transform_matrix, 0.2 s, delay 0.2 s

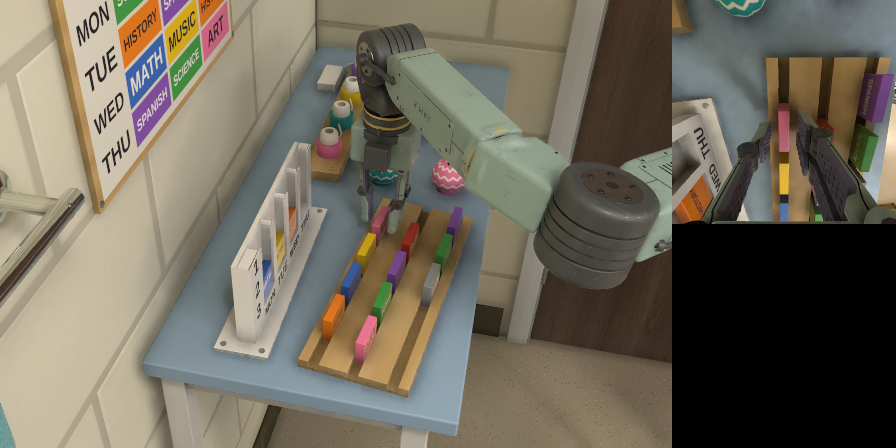R 681 93 50, 0 0 -100, -100 -4 0, 29. Base. Camera 393 966 757, 30 -72 -62, -92 -39 1
matrix: 0.045 -0.999 -0.001 0.681 -0.999 -0.045 0.002 0.093 -0.002 0.000 -1.000 0.050; gripper: 0.029
base: 0.000 0.000 0.000

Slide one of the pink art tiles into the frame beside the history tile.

matrix: 0.044 -0.999 -0.001 0.680 -0.999 -0.044 0.002 0.093 -0.002 0.001 -1.000 0.049; gripper: 0.000
